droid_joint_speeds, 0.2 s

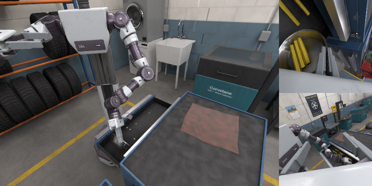R joints 67 44 -35 99 -61 49 -110, 472 -68 670, -23 97 -9, 97 23 -6, 104. L joints 25 25 -68 89 29 -64 -60, 574 159 144, 69 16 -70, 72 -24 65, 4. Torso joints 926. Camera 998 252 768, -82 4 -58, 8 100 -4

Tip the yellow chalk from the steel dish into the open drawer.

[0.00, 0.00, 0.00, -0.01, 0.00, 0.00, -0.01, 0.00, -0.22, 0.30, -0.13, 0.27, 0.44, 0.56, 0.14, 1.00, -0.001]
